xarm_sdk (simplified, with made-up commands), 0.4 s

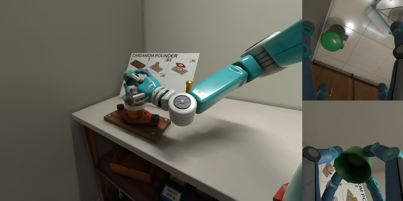R 503 -265 177, 97 11 23, -8 -73 68, 45, tips 0 -28 123, 29 0 123, 0 30 123, -30 0 122. L 352 319 320, 0 0 -100, 0 -100 0, 126, tips 0 73 123, 73 0 123, 0 -73 123, -73 0 123. Base. Head -40 23. Camera 148 -59 263, 71 -59 -39, -64 -77 0
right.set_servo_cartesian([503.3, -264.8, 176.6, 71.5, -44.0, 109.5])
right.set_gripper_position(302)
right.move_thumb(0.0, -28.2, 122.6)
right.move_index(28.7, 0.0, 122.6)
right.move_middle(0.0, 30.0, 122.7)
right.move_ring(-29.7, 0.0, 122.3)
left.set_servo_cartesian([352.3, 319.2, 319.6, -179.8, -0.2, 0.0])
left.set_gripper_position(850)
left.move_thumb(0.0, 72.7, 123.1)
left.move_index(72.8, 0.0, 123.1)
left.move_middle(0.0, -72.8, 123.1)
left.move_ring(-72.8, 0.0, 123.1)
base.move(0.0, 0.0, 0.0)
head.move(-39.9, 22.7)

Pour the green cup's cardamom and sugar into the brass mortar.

right.set_servo_cartesian([501.8, -264.3, 177.6, 69.1, -43.9, 111.2])
right.set_gripper_position(204)
right.move_thumb(0.0, -19.1, 119.6)
right.move_index(14.7, 3.0, 117.6)
right.move_middle(0.0, 14.8, 117.3)
right.move_ring(-15.8, 3.0, 118.4)
left.set_servo_cartesian([352.4, 319.2, 319.5, -179.8, -0.2, 0.0])
